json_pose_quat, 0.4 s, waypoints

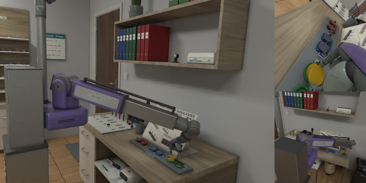R 558 -395 66, 0 1 -100, 6 100 1, 18, tips 15 24 122, 15 82 123, 7 32 71, -8 29 65, -17 31 57. Base. Camera -307 -1211 618, 57 81 -15, 82 -57 4
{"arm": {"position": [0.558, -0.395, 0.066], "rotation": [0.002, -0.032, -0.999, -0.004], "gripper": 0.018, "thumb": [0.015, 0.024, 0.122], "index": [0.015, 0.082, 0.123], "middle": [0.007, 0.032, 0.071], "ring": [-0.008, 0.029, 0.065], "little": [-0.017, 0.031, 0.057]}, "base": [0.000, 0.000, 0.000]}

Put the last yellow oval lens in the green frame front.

{"arm": {"position": [0.556, -0.443, 0.054], "rotation": [0.004, -0.026, -1.000, 0.000], "gripper": 0.003, "thumb": [0.016, 0.033, 0.120], "index": [0.016, 0.073, 0.123], "middle": [0.007, 0.033, 0.071], "ring": [-0.009, 0.029, 0.064]}}
